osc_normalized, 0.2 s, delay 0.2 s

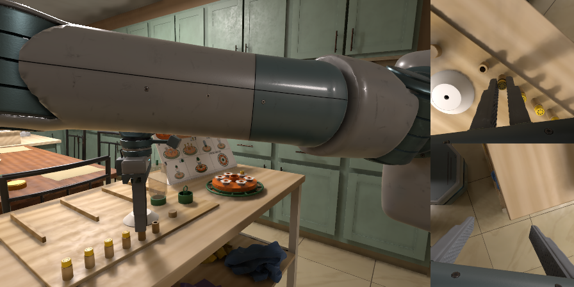R 586 -335 1008, 3 23 -97, 99 -11 0, 97. L 479 454 868, 0 0 -100, -91 42 0, 15. Base. Camera -90 626 1154, 82 -55 -17, -56 -83 0

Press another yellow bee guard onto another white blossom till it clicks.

[0.000, 0.000, 0.000, 0.000, 0.000, 0.000, -0.51, 0.010, -0.038, 0.127, 0.000, 0.000, 0.000, 0.86, 0.000, 0.000, 0.000]
